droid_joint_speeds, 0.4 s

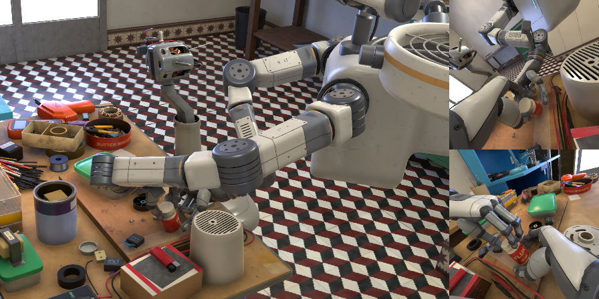R joints 78 -19 -126 94 -164 87 10, 384 204 45, 42 69 -59, 85 -53 -1, 47, tips 15 15 124, 24 78 125, 6 77 125, -10 41 62, -22 40 58. L joints 77 52 -94 61 142 -94 -107, 400 224 86, -19 -25 -95, 35 88 -31, 27, tips 15 -26 124, 25 -66 126, 6 -68 125, -9 -41 58, -21 -40 53. Torso joints 361. Camera 151 1304 826, 11 -88 -47, -98 -17 9

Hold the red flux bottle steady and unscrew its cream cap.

[-0.02, -0.02, -0.02, -0.02, -0.01, 0.01, 0.00, 0.51, 0.000, 0.000, 0.000, 0.000, 0.000, 0.000, 0.000, 0.000, 0.000, 0.000, 0.001, 0.007, 0.002, 0.000, 0.003, 0.21, 0.28, -0.06, 0.91, -0.51, 0.55, 0.48, 0.88, 0.000, 0.000, 0.000, 0.000, 0.000, 0.000, 0.000, 0.000, 0.000, -0.001, -0.002, -0.003, 0.000, 0.000, 0.000, 0.000]
